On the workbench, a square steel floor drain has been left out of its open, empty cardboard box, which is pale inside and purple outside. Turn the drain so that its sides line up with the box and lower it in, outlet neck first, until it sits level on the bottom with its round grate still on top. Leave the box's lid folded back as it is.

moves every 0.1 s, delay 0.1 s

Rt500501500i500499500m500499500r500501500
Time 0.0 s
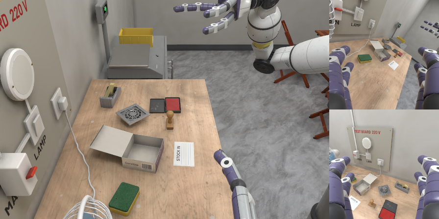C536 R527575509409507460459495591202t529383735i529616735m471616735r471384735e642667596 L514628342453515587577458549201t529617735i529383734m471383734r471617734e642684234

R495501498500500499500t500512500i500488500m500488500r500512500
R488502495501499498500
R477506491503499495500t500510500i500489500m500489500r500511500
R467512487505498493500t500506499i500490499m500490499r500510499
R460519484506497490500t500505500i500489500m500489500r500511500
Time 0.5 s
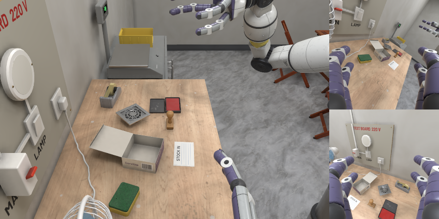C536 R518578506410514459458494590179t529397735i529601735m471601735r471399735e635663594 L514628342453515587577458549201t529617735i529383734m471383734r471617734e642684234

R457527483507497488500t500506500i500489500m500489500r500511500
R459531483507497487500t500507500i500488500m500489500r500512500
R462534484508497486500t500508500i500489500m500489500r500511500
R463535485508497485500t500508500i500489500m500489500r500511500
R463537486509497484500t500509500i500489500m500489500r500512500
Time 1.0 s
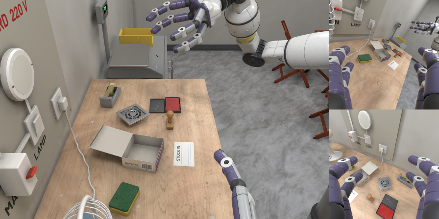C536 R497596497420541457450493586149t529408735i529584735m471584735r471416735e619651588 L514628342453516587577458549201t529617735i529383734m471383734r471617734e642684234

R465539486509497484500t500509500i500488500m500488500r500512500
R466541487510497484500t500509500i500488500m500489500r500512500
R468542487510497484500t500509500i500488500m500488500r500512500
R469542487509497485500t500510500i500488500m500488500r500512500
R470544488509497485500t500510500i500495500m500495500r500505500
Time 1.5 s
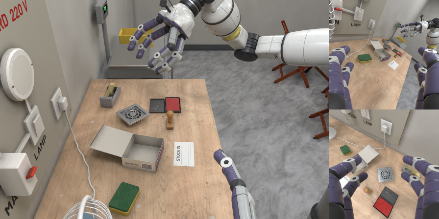C536 R480619490439568460442495581117t529423735i529566735m471566735r471435735e603639576 L514628342453516587577458549201t529617735i529383734m471383734r471617734e642684234

R472545489509498486500t500510500i500495500m500495500r500504500
R474546489509498487500t500510500m500497500r500502500
R476547489509498488500t500500499m500498500
R478548491508499489500t500505500i500489499m500489499r500511499e481487471
R481549492508499490500t500505500i500499500m500499500r500501500
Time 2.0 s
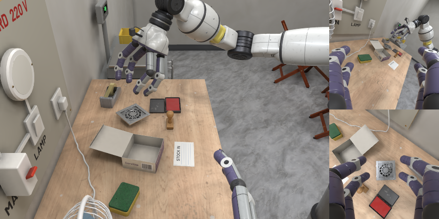C536 R467644485461586468436500577101t529433734i529560735m471560735r471440735e591630559 L514628342453516587576458549201t529617735i529383734m471383734r471617734e642684234

R485546494506499493500t500509500i500492499m500491499r500509499
R490541495504500497500t500503500i500505500m500505500r500495500
R495530499m500504500
R499520499
R499510500
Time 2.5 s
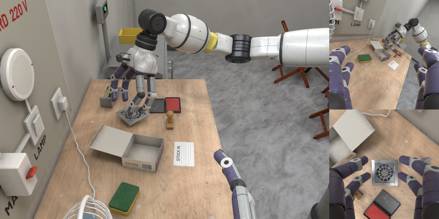C536 R463663484468591473435500576095t529440734i529560734m471560734r471440734e588633552 L514628342453515587577458549201t529617735i529383734m471383734r471617734e642684234

R500505499
hold
hold
hold
R500502500
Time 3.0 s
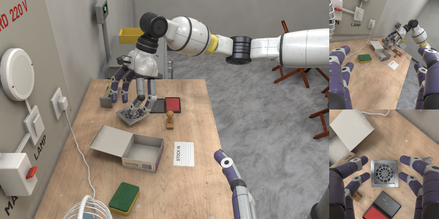C536 R463664484468591473435500576095t529439734i529560734m471561734r471439734e588634552 L514628342453515587577458549201t529617735i529383734m471383734r471617734e642684234

R500504501
R500505501
R499506500
R500505500
R500506500
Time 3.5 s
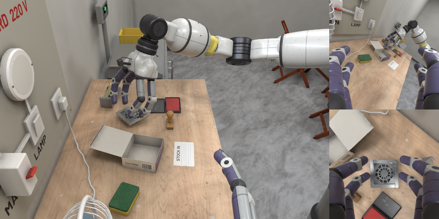C536 R463666484468591473435500576095t529439734i529560734m471561734r471439734e589635552 L514628342453515587577458549201t529617735i529383734m471383734r471617734e642684234

R500506501
R500506500
R500505500
R500505500
R500505500
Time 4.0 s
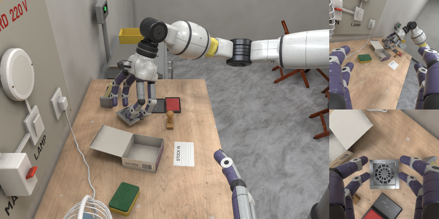C536 R463669484468591473435500576095t529439734i529560734m471561734r471439734e589637553 L514628342453515587577458549201t529617735i529383734m471383734r471617734e642684234

R500505500
R500505500
R500506500
R500500500
hold
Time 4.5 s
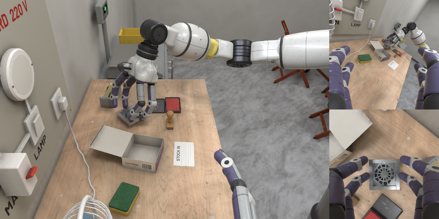C536 R463670484468591473435500576095t529439734i529560734m471561734r471439734e590638552 L514628342453515587577458549201t529617735i529383734m471383734r471617734e642684234

hold
hold
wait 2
R500498500t500508500i500492500
R500497500499500499500t500512500i500488500
Rt500512500i500488500
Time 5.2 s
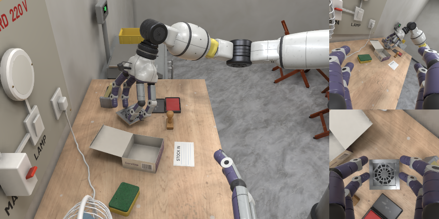C536 R463670484468591473435500576088t529443735i529557734m471561734r471439734e589638552 L514628342453515587577458549201t529617735i529383734m471383734r471617734e642684234

Rt500501500i500498500m500496500r500504500
Rt500506499i500491499m500484499r500516499
Rt500504500i500496500m500490500r500510500
Rm500488500r500511500
Rt500503499i500494499m500491499r500509499
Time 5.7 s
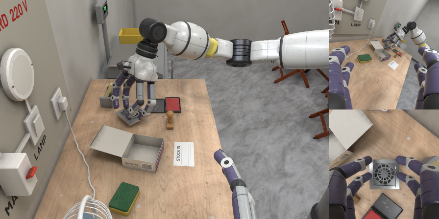C536 R463670484468591472435501576065t529455734i529545734m471555735r471445734e589637552 L514628342453515587577458549201t529617735i529383734m471383734r471617734e642684234

Rt500510497i500483496m500480496r500520496
Rt500516495i500476493m500471493r500528493
Rt500509498i500486496m500476495r500523495
R499500500500500501500t500505499i500493498m500474494r500526494
R499501500501500501500t500499501i500501501m500476495r500524495
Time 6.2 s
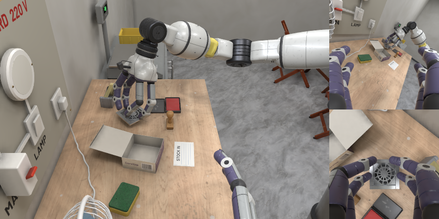C536 R463669484468591472435501576031t529468730i529525729m471555735r471445735e589637552 L514628342453515587577458549201t529617735i529383734m471383734r471617734e642684234

Rt500497501i500504502m500479496r500521496
R500501500t500495501i500507502m500482496r500518496
R500501500500500501500t500494501i500508502m500484497r500516497
Rm500485497r500515497
Rt500501500i500500501m500481496r500519496
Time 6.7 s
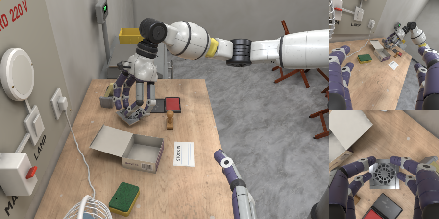C536 R463669484468591473435500576043t529463732i529532731m471555735r471445735e589637552 L514628342453515587577458549201t529617735i529383734m471383734r471617734e642684234

Rt500506499i500493498m500475495r500524495
Rt500508498i500489497m500472494r500528494
Rr500527494
R500500500t500499500i500501500m500477495r500523495
R500496500t500494501i500507502m500481496r500519496
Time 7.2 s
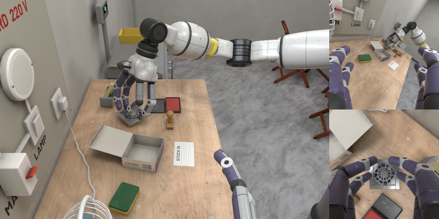C536 R463669484468591473435500576028t529470730i529523729m471555735r471445735e589637552 L514628342453515587577458549201t529617735i529383734m471383734r471617734e642684234

R500489500t500488504i500520506m500486499r500514500
R500476499500502500500m500483499r500516500
R501465496500506500500m500481499r500519499
R504459489500511500500m500479498r500521498
R507459480501516500500i500501500m500477496r500523496
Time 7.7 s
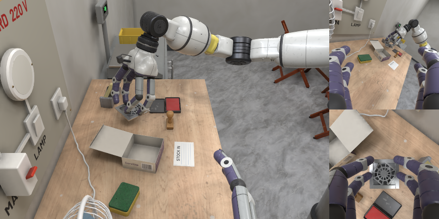C536 R463659483466590474440500580059t529458734i529543735m471554737r471446737e587632551 L514628342453515587577458549201t529617735i529383734m471383734r471617734e642684234

R510467469501519500500m500475495r500525495e490483484
R513480462501519500500m500473494r500527494
R514491458500519499500m500471493r500529493
R513497460500519499500m500469492r500531492
R514500458500519499500m500467491r500533491
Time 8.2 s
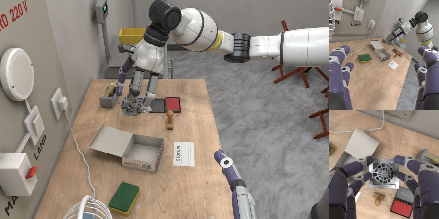C536 R468647466459590487471500596060t529458734i529543735m471554737r471446737e583628540 L514628342453515587577458548201t529617735i529383734m471383734r471617734e642684234

R514500457501519500500m500465490r500535490
R514500456500519500500m500463489r500537489e490495463
R514500455500519499500m500461488r500539488e490491459
R514502455501517499500m500459488r500541487
R515504454501516499500m500457487r500543486
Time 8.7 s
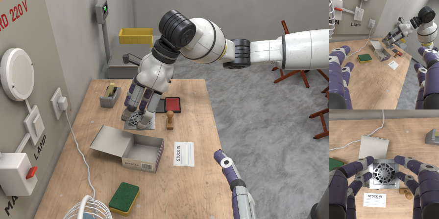C536 R475647445457590502507501600060t529457734i529543735m471554737r471446737e578626520 L514628342453516587577458549201t529617735i529383734m471383734r471617734e642684234

R512509461501512500500m500455486r500545485e496496466
R509513471500507500500m500453484r500546484e497490484
R505514486m500451483r500548483e499495498
R503511495m500449482r500550483e500502502
Rm500448482r500551482
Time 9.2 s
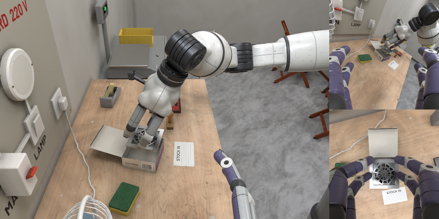C536 R480653430458590511523499597060t529457734i529543735m471554737r471445736e576624510 L514628342453515587577458549201t529617735i529383734m471383734r471617734e642684234

R500502500m500447481r500553482
Rm500446481r500554481
Rm500444480r500556481
Rm500443480r500557480
Rm500442480r500558480
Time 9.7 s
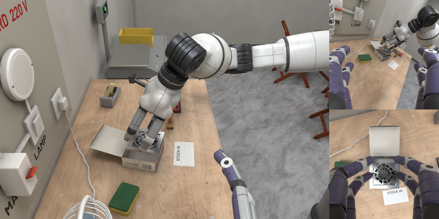C536 R480654430459591509522500598060t529457734i529543735m471554737r471445736e576625511 L514628342453515587577458549201t529617735i529383734m471383734r471617734e642684234

R499501501r500559480
R497503502
R497504502
R497504502
R498504501
R498504501
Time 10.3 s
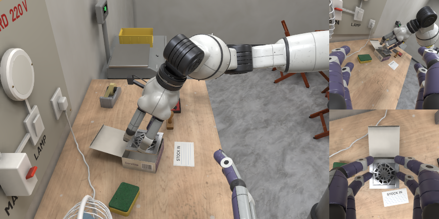C536 R479656430459591509522500598060t529457734i529543735m471554737r471445737e577626511 L514628342453515587577458549201t529617735i529383734m471383734r471617734e642684234

R498504501
R498504501
R498504500
R499504500
R499505500
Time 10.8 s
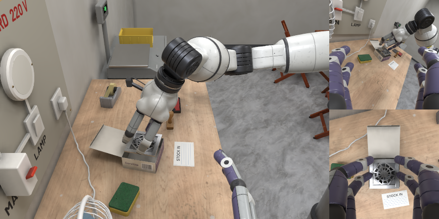C536 R478658431459591509522500598060t529457734i529543735m471554737r471445737e577627511 L514628342453515587577458549201t529617735i529383734m471383734r471617734e642684234

R499505501
R500505501
R500505500
R501505500
R500505500
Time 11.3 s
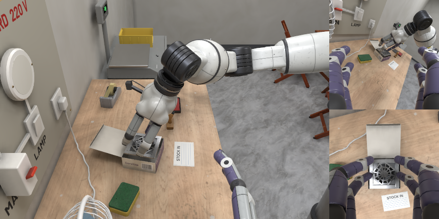C536 R478661431459591509522500598060t529457734i529543735m471554737r471445737e577629511 L514628342453515587577458549201t529617735i529383734m471383734r471617734e642684234

R500505500
R500505500
R500505500
R500505500
R501505500
